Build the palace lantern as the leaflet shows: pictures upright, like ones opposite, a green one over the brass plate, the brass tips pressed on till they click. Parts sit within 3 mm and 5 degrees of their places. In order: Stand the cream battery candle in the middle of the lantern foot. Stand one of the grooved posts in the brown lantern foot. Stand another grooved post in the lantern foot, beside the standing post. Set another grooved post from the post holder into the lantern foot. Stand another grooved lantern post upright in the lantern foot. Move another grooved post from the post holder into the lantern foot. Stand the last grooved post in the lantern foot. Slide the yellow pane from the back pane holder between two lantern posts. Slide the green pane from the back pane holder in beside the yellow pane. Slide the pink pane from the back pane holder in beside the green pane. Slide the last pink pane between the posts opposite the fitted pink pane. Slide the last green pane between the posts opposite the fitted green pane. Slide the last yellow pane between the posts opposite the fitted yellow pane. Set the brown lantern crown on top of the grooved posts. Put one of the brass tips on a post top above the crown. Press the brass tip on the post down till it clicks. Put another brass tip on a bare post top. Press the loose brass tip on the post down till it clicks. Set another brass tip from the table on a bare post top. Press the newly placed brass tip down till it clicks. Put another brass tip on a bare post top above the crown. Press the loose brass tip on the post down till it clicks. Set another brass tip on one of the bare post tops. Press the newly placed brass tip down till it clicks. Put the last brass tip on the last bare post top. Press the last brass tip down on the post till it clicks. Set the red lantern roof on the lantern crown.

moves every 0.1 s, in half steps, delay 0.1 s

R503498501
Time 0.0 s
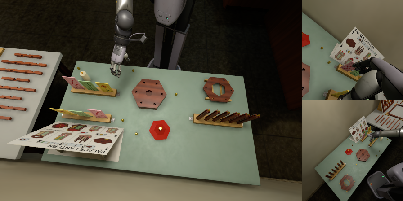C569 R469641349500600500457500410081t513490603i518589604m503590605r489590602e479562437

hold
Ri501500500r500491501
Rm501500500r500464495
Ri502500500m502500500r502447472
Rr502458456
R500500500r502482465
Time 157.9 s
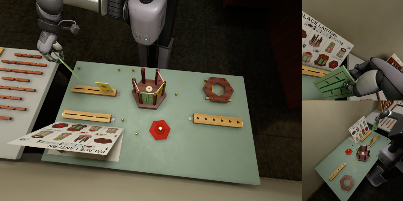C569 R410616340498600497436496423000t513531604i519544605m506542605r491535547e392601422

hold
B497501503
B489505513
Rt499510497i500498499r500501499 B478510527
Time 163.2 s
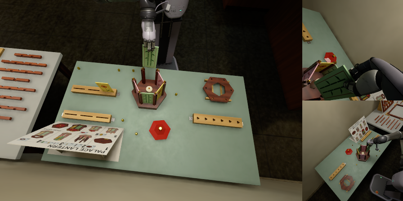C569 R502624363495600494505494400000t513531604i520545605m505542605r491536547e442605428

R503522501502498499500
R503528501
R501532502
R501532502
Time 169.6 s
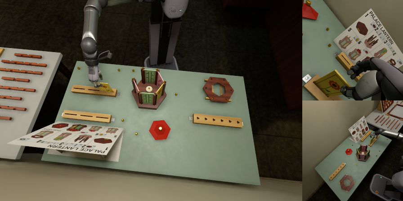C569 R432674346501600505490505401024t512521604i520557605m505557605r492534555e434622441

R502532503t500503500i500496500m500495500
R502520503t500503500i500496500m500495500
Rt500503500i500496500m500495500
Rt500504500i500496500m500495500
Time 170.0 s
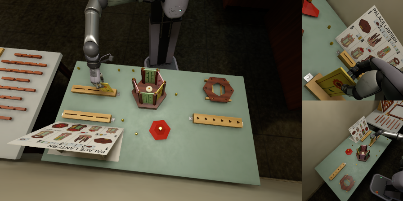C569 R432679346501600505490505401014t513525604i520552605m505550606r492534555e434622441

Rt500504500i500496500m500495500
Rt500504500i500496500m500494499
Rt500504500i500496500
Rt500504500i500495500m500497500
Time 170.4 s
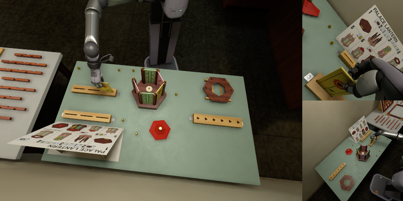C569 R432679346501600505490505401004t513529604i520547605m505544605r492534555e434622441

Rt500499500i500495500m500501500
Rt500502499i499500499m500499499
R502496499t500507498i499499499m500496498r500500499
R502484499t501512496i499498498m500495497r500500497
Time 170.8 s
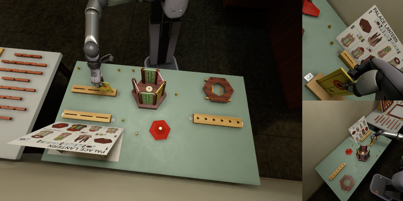C569 R432679346501600505490505401002t513529604i520544605m505544605r492534555e434622441

R503468501i499496499m499495498
R503452501500498500500m499494498
R507440503500494500500m499494497r500500498
R522428505497484499500i499496498r500500498
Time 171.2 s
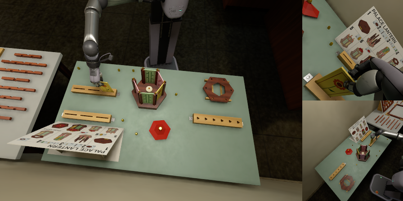C569 R432674346501600505490505401000t513531604i519544605m505543605r492534552e434622441

R541416509497472499500r500500498
R566410515496462500500
R586404516496454500500r500500498
R598402520496450500500
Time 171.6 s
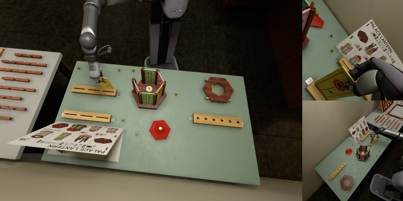C569 R440660347500600503508503400000t513531604i519544605m505543605r492534550e433621443

R603402520494448499500
R604400522494448499500t500509497r500501499
R606402521496448498500
R606400521496448498500
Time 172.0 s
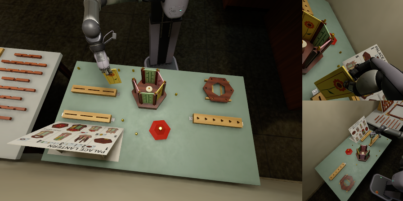C569 R454647350500600500532500405000t513531604i519544605m505543605r492535548e433619442

R604402519496450498500r500501499
R603402520496450498500e515472464
R603404520496450498500
R601408521498450497500
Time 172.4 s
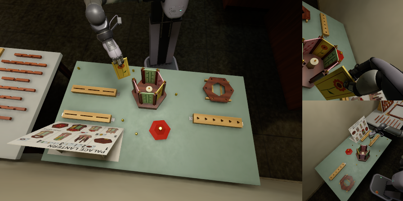C569 R470632353501600498556498417000t513531604i519544605m505543605r492536547e436614437

R593418519498454497500
R571450514498464497500
R546488509498474497500
R522514505499486498500
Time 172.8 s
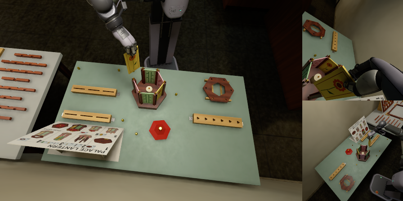C569 R484620355503600497574496433000t513531604i519544605m505543605r492536547e439610431

R509522504
R504518502
R504512502t499509497i500497499
hold
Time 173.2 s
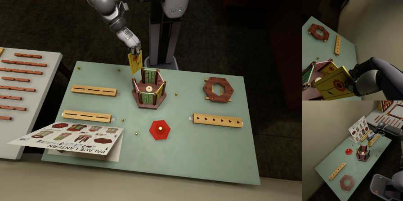C569 R485623355503600497577496436000t513531604i519544605m505543605r492536547e438611432

R503502501
hold
hold
hold
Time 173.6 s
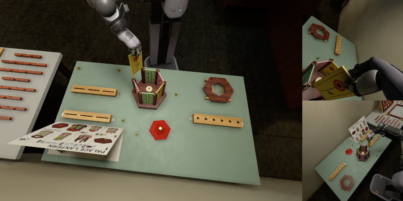C569 R485624355503600497577496436000t512531604i520544605m505543605r492536547e438611432

R503500501500496500500
R503502501500490500500
R503504501499486498500
R503504501499486498500
R502504503499486498500
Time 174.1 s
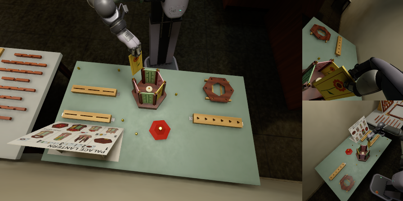C569 R486625355504600497580495441000t512531604i520544605m505543605r492536547e439611432

R502504503500486500500
R504504502500484500500
R503506501500486500500
R503514501500490500500
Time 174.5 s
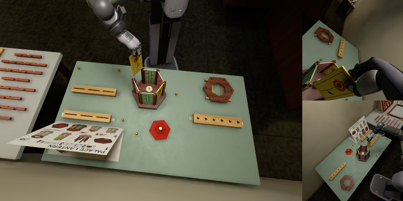C569 R486626356505600498585495447000t512531604i520544605m505543605r492536547e439611431

R503522501
R501530502
R501532502
R501528502
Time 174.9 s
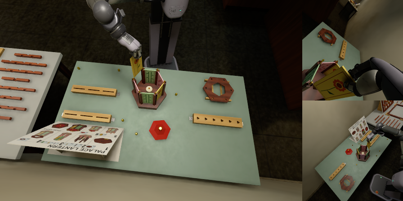C569 R486629356505600498586495449000t512531604i520544605m505543605r492536547e438612431

R503522501
R503514501
hold
hold
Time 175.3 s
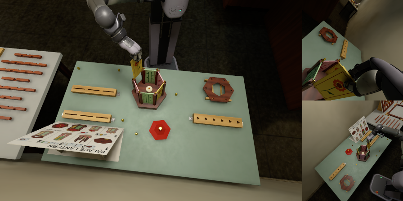C569 R486633355505600498586495449000t512531604i520544605m505543605r492536547e438613432

hold
hold
R501514502
R501534502
R501564502
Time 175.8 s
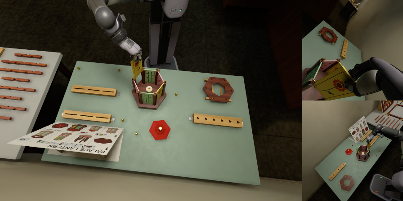C569 R486634355505600498586495449000t512531604i520544605m505543605r492536547e438614432

R502588503
R504604502
R504614502499498498500
R503614501
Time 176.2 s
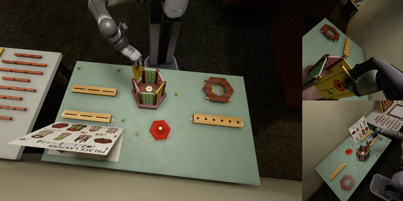C569 R486648356505600498586495449000t512531604i520544605m505543605r492536547e436617434

R501612502
R501596502
R501578502
R501556502
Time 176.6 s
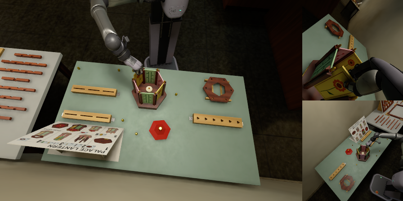C569 R486666356506600498586494450000t512531604i520544605m505543605r492536547e436620435

R501540502
R501524502
hold
R503504501
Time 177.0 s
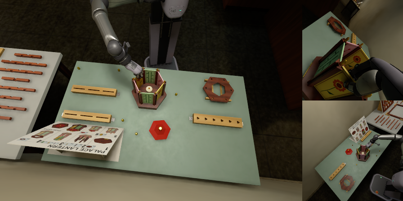C569 R486671356506600497586494450000t512531604i520544605m505543605r492536547e436621435

Rm500494496
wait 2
Rt499504499i500499500m499497499
R501498502t499500500i500501500m499500500
R501496502t500499500i500502500m500501500
R503490501t500497500i500503500m500503500
R503474501t500496500i500504500m500504500
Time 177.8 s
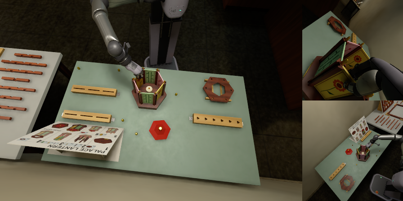C569 R486671356506600497586494450003t512530604i520546605m505544605r492536547e436621435

R503454501t500492500i500509500m500511500r500499502
R504430502t500484500i500516500m500518500r500499504
R510412505501502502500t500478500i500523500m500524500r500498505
R536402512t500482500i500520500m500520500r500499505
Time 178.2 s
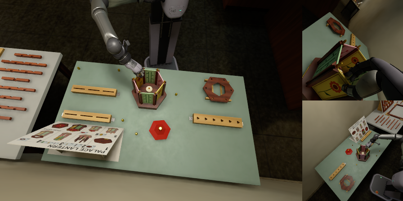C569 R486664356506600497586494450029t512518604i520559605m505559605r492535550e436619435

R567408524r500499504
R599448537501502502500r500500503
R621492544501504502500e509496480
R632530547
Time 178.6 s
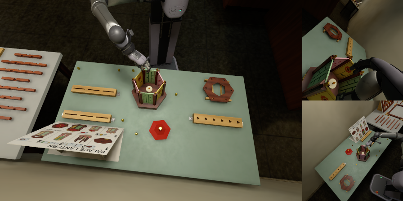C569 R496652359505600498586495449059t512504604i520575605m505575605r492534555e437616433

R638548542501504502500
R640556537
R641560529501502502500
R643562520501502502500
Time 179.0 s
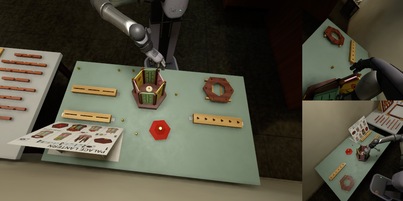C569 R520661366503600498585497447060t512503604i520575605m505575605r492534555e441615425

R643562513e576490407
R645564508500504500500e588498404
R644562503500504500500
R644562499500504500500
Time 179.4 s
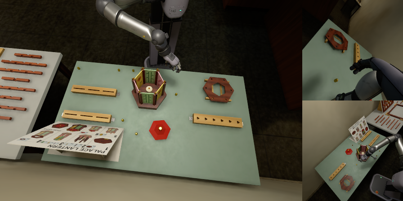C569 R539669367502600499584498446060t512503604i520575605m505575605r492534555e454614410

R644562496
R644562496500504500500
R644562496501504502500e636530437
R644560496e640542449
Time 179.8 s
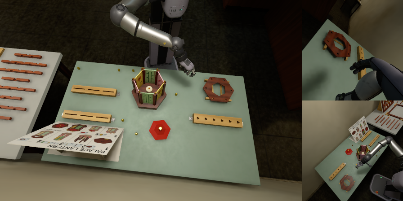C569 R564681366501600499583499444060t512503604i520575605m505575605r492534555e474616398

R644560496501504502500e639548461
R644560496
R642560495498504501500
R637560496498504501500
